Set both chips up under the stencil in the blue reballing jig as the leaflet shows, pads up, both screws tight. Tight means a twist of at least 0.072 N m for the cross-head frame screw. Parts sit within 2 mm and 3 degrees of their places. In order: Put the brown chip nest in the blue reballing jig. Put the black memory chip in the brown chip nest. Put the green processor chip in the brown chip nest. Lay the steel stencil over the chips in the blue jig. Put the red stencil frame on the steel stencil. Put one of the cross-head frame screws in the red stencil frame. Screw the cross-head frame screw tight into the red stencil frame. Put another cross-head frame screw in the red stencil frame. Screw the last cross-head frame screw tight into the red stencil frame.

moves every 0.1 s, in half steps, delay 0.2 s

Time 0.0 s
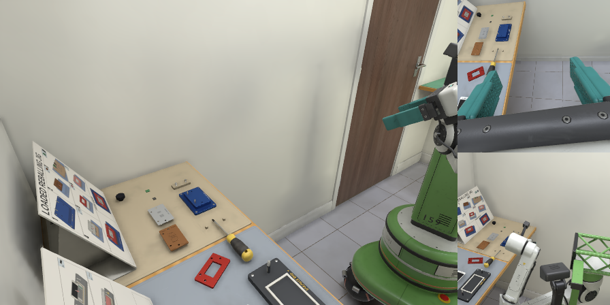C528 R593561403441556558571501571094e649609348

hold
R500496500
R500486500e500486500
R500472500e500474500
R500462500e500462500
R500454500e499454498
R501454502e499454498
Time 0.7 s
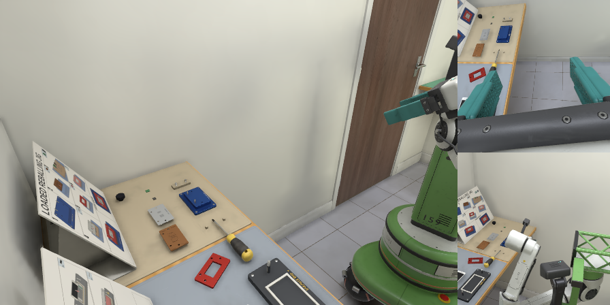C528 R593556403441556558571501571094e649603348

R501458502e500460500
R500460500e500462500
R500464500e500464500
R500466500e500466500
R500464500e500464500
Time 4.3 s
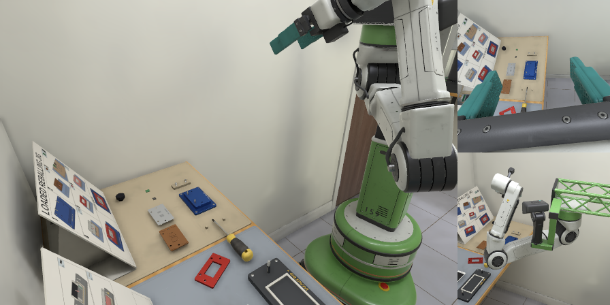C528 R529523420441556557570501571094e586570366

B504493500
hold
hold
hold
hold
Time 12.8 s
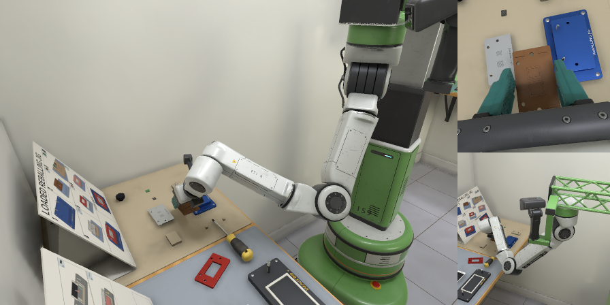C528 R462640440464575555584500555055e565624407

R518512559
R513518540
R506518521
R502516508
R500510500
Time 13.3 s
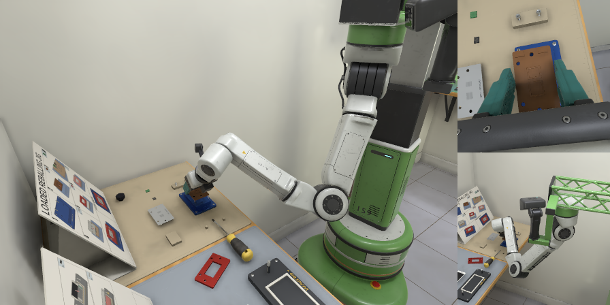C528 R467643456464575556584500555055e568630415

hold
hold
hold
R501500502
R499500504
R497504505
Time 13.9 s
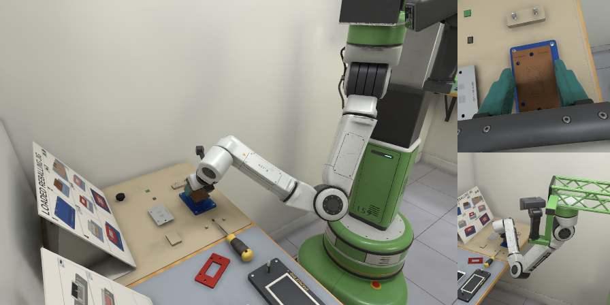C528 R467645456464575555584500555055e568630415

R497506505
R499506502
R501508502
R500508500
R500508500
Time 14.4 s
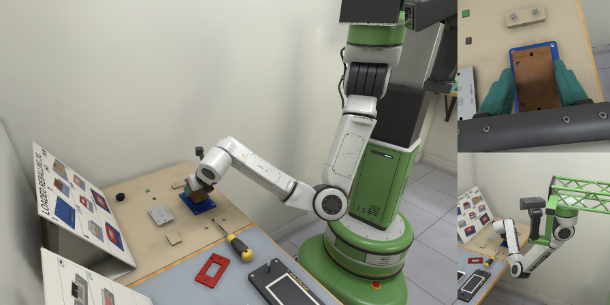C528 R466647457464575556584500555055e568631416

R500510500
R500510500
R500508500
R500508500
R500508500
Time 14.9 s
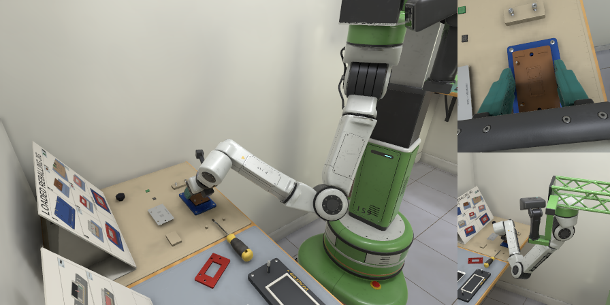C528 R466649457464575556584500554055e569631417

hold
hold
R500500500
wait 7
R500500500500500500512
hold
hold
hold
hold
hold
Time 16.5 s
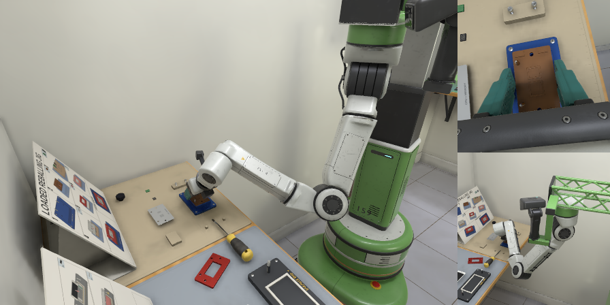C528 R466650457464575556584500555057e569631417

hold
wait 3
R502498499
hold
hold
hold
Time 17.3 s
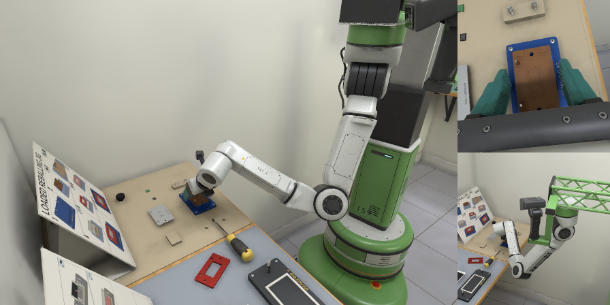C528 R466650457464575556584500555067e569632417

R500494500
R498488501
R496480501500498500500
R494474502500494500461
R488472503500488500500
R480474503500482500500
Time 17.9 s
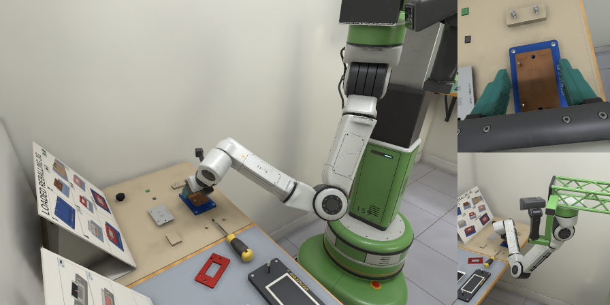C528 R466646457463575555583500556067e568631416

R472484503500474500500
R466490503501468502500
R464494505501464502500
R464496504500464500500
R464498504500464500500
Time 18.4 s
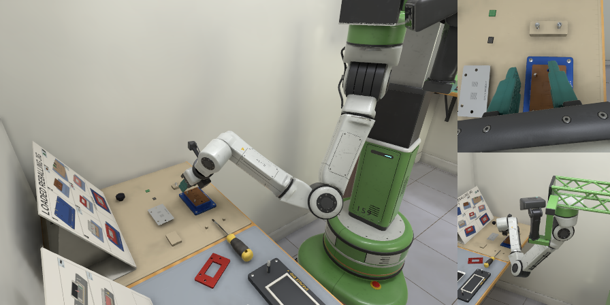C528 R458642458450575544566500575031e565631419

R464496504501464502500
R464496504501464502500
R465496501501464502500
R465496501499464502500
R466496503498464501500
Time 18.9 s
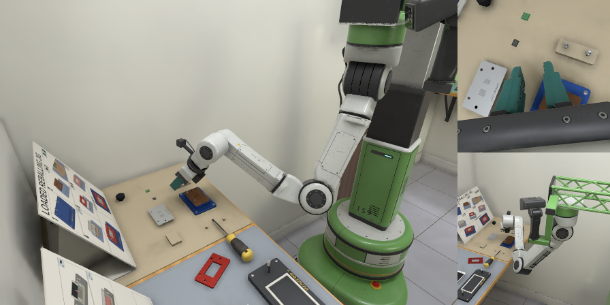C528 R448641459438574526538499593028e560631425

R464494505500464500500e462472481
R466494505500464500500e448436429
R468496498500464500500e439410411
R470500498500464500500e435408435
R469500500501464502500e435420468
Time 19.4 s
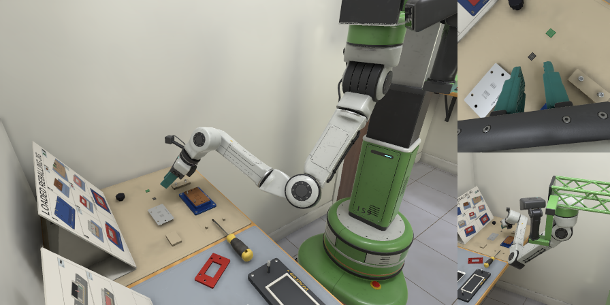C528 R439640460433574503505500600028e548619416

R469496502501464502500e439438498
R469494500500464500500e445454519
R469498502500464500500e451466534
R476508502500466500500e458476538
R482518501501470502500e469486537
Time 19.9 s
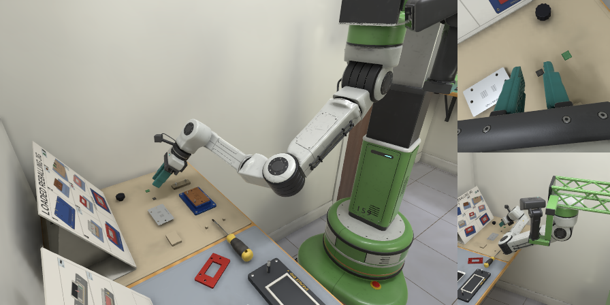C528 R430640460435574481472500596028e532603416

R487528499500474500500e478492533
R494530500500480500500e484496527
R498526501500486500500e491500519
R500520500500492500500e497502511
R502512499e499500504
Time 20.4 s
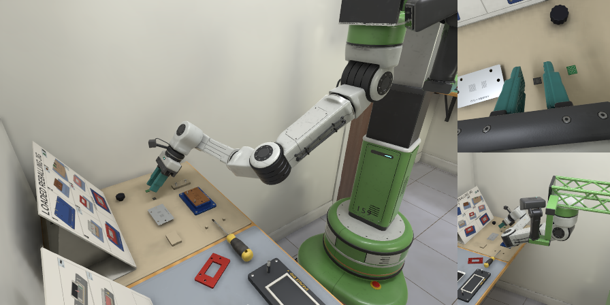C528 R427646460441574467451500587028e526601424

hold
hold
hold
R498508499500500500496
R495518497e494494500
R493526498e491484496
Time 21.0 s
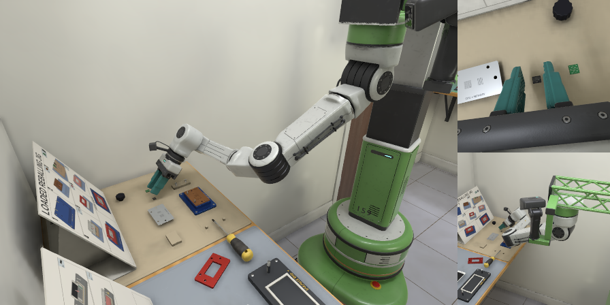C528 R427649459441574466450500587028e526601425

R493526498e489480497
R498520499e491484498
R500514500e495488497
R500512500e496490499
R500510500e496490499
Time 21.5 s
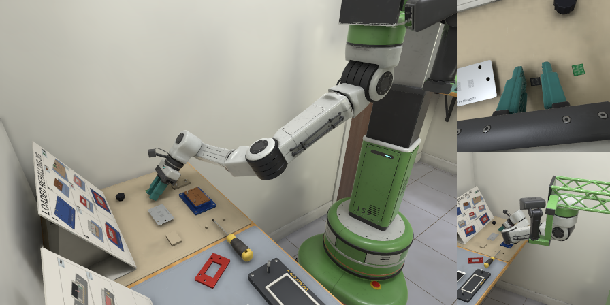C528 R426655459441574466450500587024e524597424

R500514500e494490500
R499516498500500500485e496492499
hold
R499516498501500498500
hold
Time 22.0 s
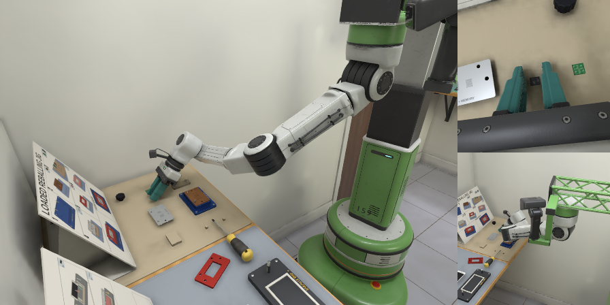C528 R426655459440573466450500587024e522594423

hold
hold
hold
hold
R504510499501500498495
R504500499e493486496
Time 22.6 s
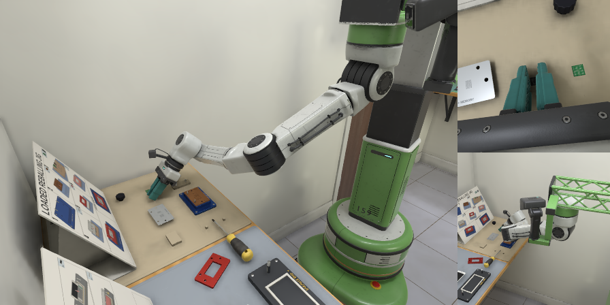C528 R425655459440573466450500587013e522594424

R502484499e487468489
R500466500e490466486
R502454499500502500500e495472483
R504452501500506500500
R510460499500510500500
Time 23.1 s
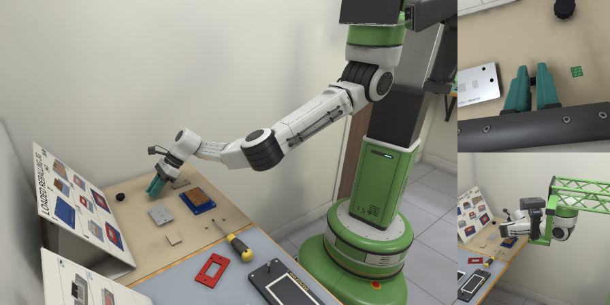C528 R426649459441573467451500587013e521588420

R515472500500516500500
R519484501500522500500
R523490500500526500500
R525496500500530500500
R525496502500530500500
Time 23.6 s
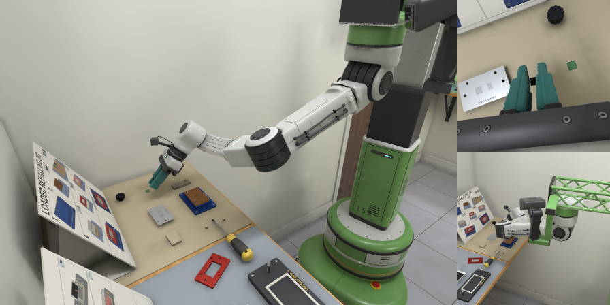C528 R430642459436573477466500594013e524584411

R527498501500532500500
R529498500500534500500e531484452
R531496500500536500500
R533496501500536500500e538492455
R533498501502536499500e538494457
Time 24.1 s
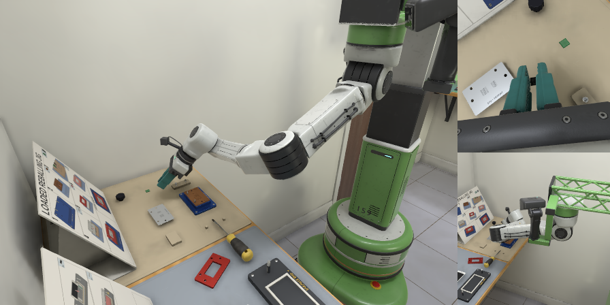C528 R438641459432573497496500600013e532581398

R532496502502534499500
R529496500500532500500
R527496501500530500500
R527496501500526500500
R525498502500526500500
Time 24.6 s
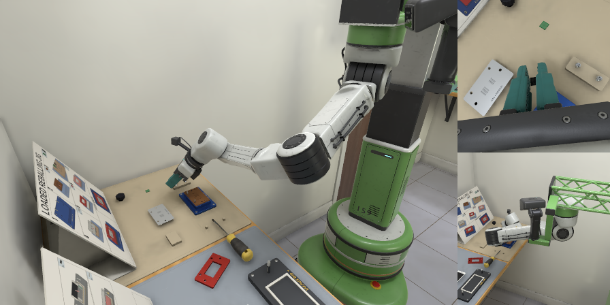C528 R446640459434573518527500596013e541577388

R523498500500526500500
R525498500502524499500e518478481
R523496502502522499500e517488485
R520498499500520500500e517496487
R516498500500516500500e510492491
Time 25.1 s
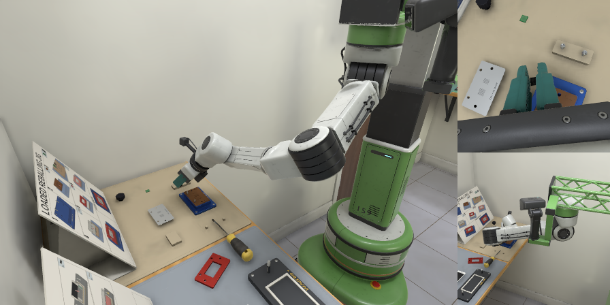C528 R453640459440573533548500588013e546572383

R515498500500514500500e504482493
R513498501499514498500e500474494
R513498501500512500500e499478496
R513498501500512500500e503484495
R512498499500512500500
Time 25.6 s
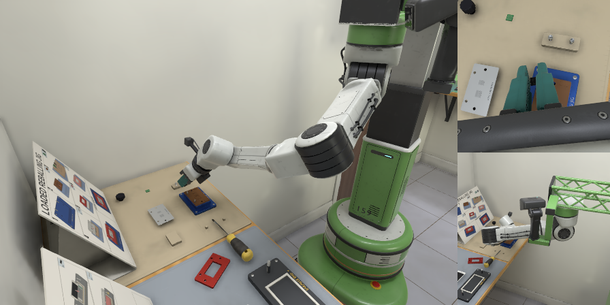C528 R457639459445573541559500581013e548568380

R512498499500512500500
R513498501500512500500e505486495
R513498501500512500500e499484498
R513498501500512500500
R513498501500512500500
